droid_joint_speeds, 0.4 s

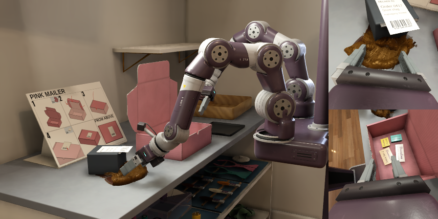R joints 7 14 37 87 -124 -61 -129, 463 -75 954, 6 72 -69, 100 -8 0, 45. L joints 39 15 56 89 -60 -38 -158, 484 379 838, 76 -7 -64, -9 -100 0, 94. Torso joints 633. Base. Camera -262 1520 1303, 47 -86 -19, -88 -48 0

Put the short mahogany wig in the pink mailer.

[0.00, 0.00, 0.00, 0.00, 0.00, 0.00, 0.00, 0.52, 0.00, 0.04, 0.03, -0.04, 0.03, -0.01, -0.04, 0.00, 0.000, 0.000, 0.000, 0.000]
